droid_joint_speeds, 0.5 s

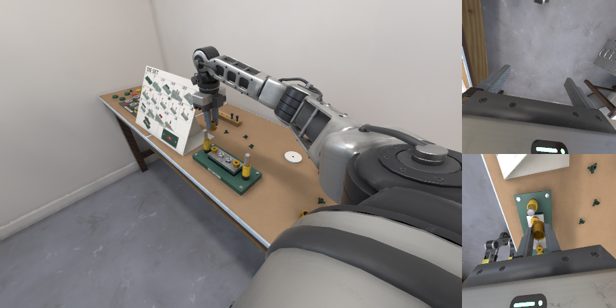R joints 75 50 -58 65 -108 104 4, 531 -408 945, 0 -1 -100, 12 -99 1, 23. L joints 134 35 -113 86 124 -97 46, 450 187 1143, 0 0 -100, 0 100 0, 110. Torso joints 382. Base. Head -46 40. Camera 99 -61 1265, 53 -55 -64, -72 -70 0

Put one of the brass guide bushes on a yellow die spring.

[0.05, -0.11, -0.02, -0.14, -0.03, -0.01, -0.05, 1.00, 0.00, 0.00, 0.00, 0.00, 0.00, 0.00, 0.00, 0.00, 0.000, 0.000, 0.000, 0.000, 0.00, 0.00]
